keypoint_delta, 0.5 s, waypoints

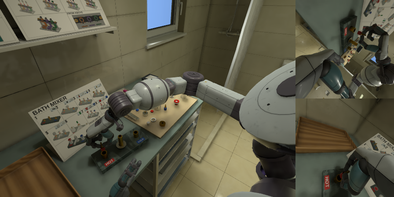R -231 593 473, 1 100 0, -99 1 -11, 0, tips 24 43 133, 27 69 136, 9 55 85. L -60 532 334, 51 -52 68, 4 -78 -63, 119, tips 21 14 152, 30 -130 154, 6 -130 154. Base. Camera 1504, -1 56 83, 100 1 0

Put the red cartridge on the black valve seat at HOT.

R501519500499499500499499500t500502499i500497499m500500500 L501500500t500500500 B500500500
